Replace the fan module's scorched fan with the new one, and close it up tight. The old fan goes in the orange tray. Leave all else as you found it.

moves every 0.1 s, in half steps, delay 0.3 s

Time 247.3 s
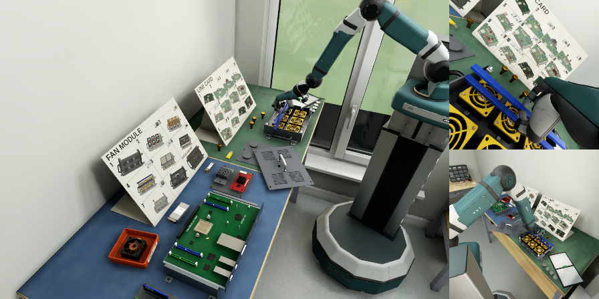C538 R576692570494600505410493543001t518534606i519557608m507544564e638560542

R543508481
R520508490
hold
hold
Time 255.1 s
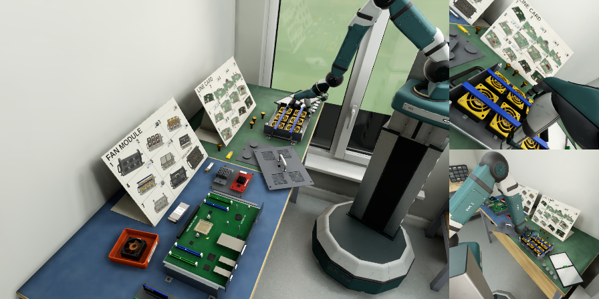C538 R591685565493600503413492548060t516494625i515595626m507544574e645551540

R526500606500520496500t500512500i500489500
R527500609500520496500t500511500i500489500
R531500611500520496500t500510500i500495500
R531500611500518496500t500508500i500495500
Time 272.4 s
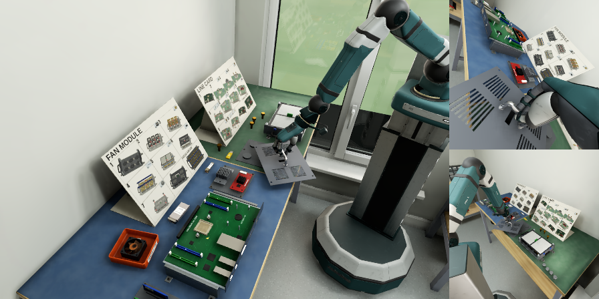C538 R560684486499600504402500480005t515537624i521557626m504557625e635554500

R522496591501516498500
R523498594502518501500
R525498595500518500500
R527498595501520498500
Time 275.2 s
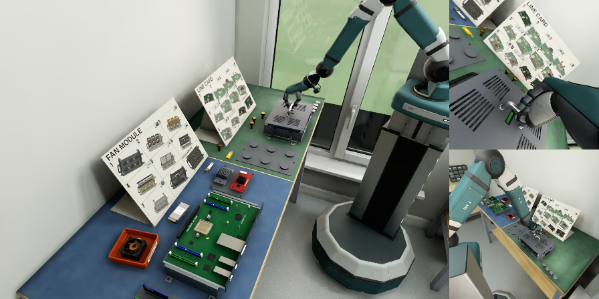C538 R582680566500600506408498538005t515537624i521557625m503557625e645549538

R500502500
R500500500
hold
hold
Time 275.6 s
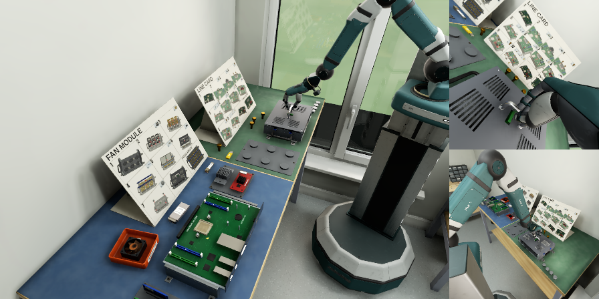C538 R582682566499600506408497538005t515537624i521557625m503557625e644551538

R500504500
R502508501
R502506501
hold
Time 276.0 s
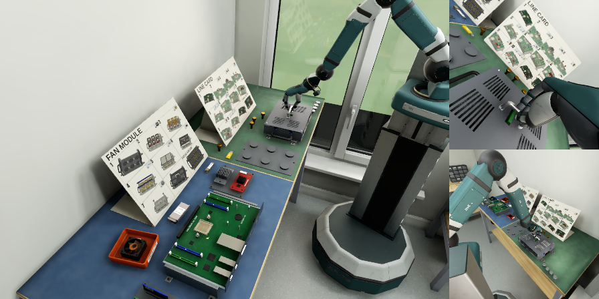C538 R582682566499600507408497538005t515537624i521557625m503557625e644551538

hold
R500502500
hold
R500502500
R498502499499502502500
R499502497501500503500
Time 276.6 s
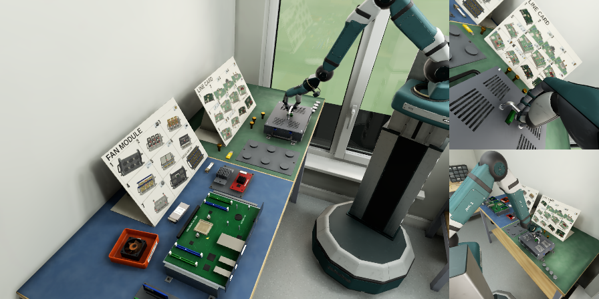C538 R582683566499600507408497539005t515537624i521557625m503557625e644552539

R501502498502498501500
R503502499
R504502500500502500500
R504502502
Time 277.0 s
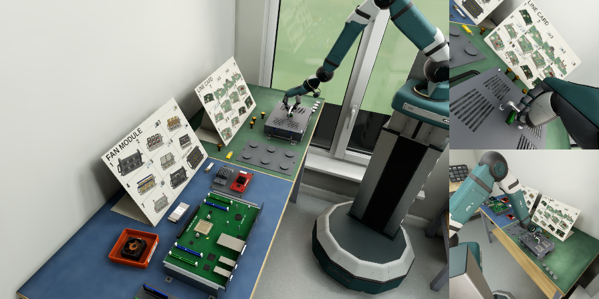C538 R582684566498600507408496538005t515537624i521557625m503557625e643552539

R501504503498502499500
R501502503500500500500
R499502502503498499500
hold
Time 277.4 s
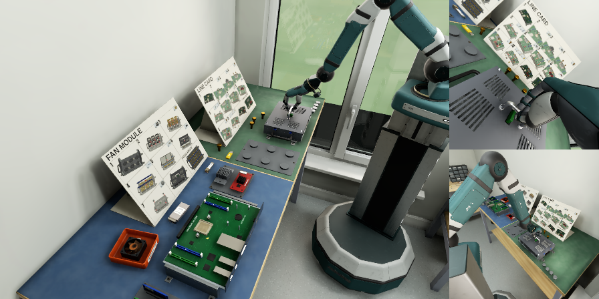C538 R582684566498600506408496539004t515537624i521557625m503557625e643552539

R497502501500502500500
R497504501497502501500
hold
R500502500500500500500
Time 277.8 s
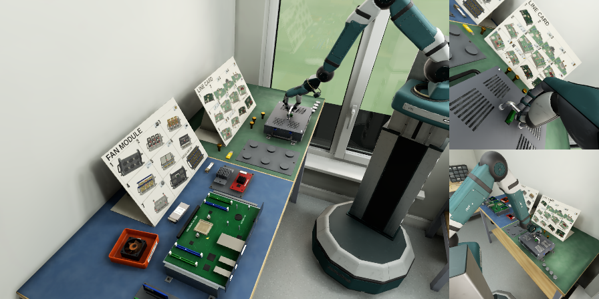C538 R582684566498600507408496539004t515537624i521557625m503557625e643552539

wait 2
R500500500t501510497i500493498m501496498
Rt499500500i500499500m500499500
Rt500498500i500502500m500502500
Rt500496500i500504500m499504500
Rt500493499i500507499m500508499
Ri500507500m500507500
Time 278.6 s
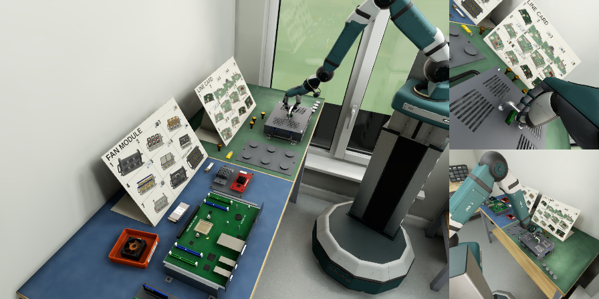C538 R582684567498600507408496539007t515535625i521558626m504558626e643552539

Rt500496500i500504500m501504500
Ri500501500
R500492500t501490500i500509500m500509500
R500478500
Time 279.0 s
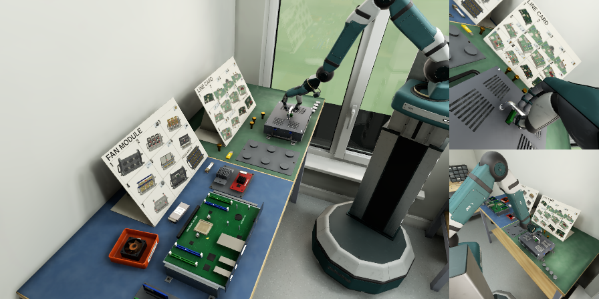C538 R582684566498600506408496539021t514529624i521565625m504565625e643552539

R500470500i500508500m500508500
R502468501t500497500
R500476500
hold
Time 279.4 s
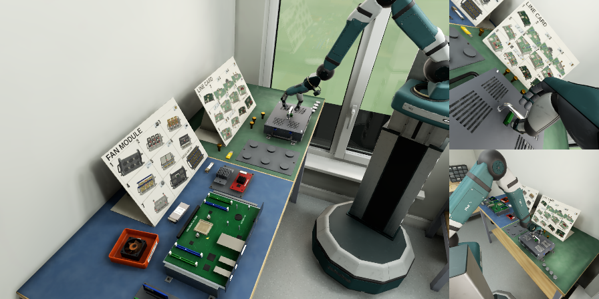C538 R582680567498600507408496539038t515520624i521573626m504573625e646549538

R500498500
hold
hold
Rt500499500i500502500m500499500
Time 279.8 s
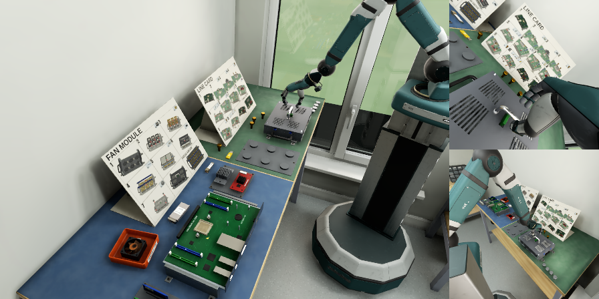C538 R582677567498600507408496539040t515519624i521574625m504574625e647547537

Rt500493502i499509502m500491497
Rt500481501i497520501m501478480
Rt500474499i495524499m502471461
Rt500476497i495522496m502480455
Ri497513497m501492471
hold
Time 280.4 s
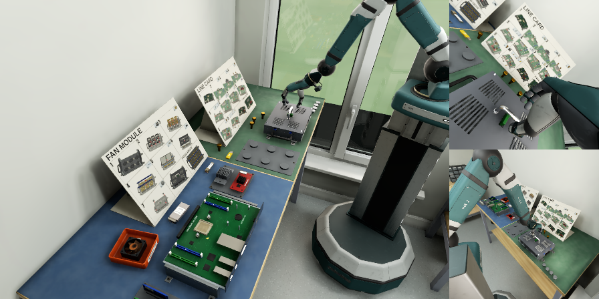C538 R582677567498600507408496539051t515508626i519589627m505558613e647547537

Rm500500496
hold
R506500505t500515502i500491502
R521500521503504499500t500518502i500488502
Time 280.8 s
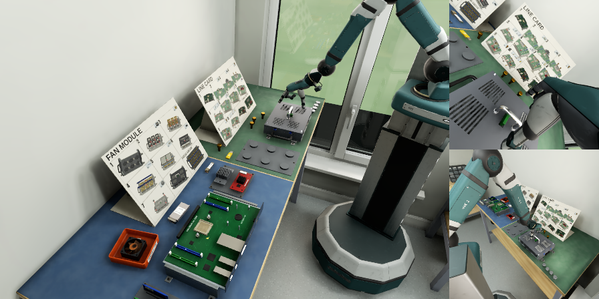C538 R582677567498600507408496539072t515488623i515606624m506544576e647547537

R540500542504506497500i500488501
R558500559504510495500t500511500i500488500
R568502571506512496500t500511500i500489500
R571502577506514496500t500513500i500489500
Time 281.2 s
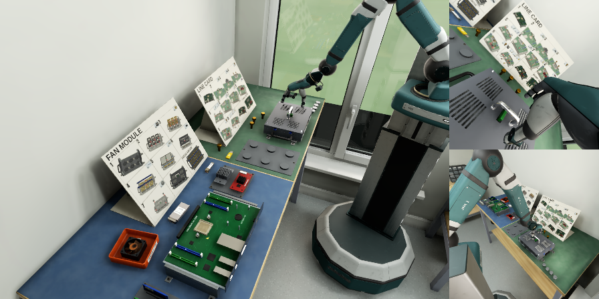C538 R587677571500600508409496541050t515504625i515594626m506544574e649546539

R575502579505514494500t500511500i500489500
R575500579505514494500t500508500i500489500
R575500579507514495500t500501499i500496499
R577502580505514494500t500499500i500498500
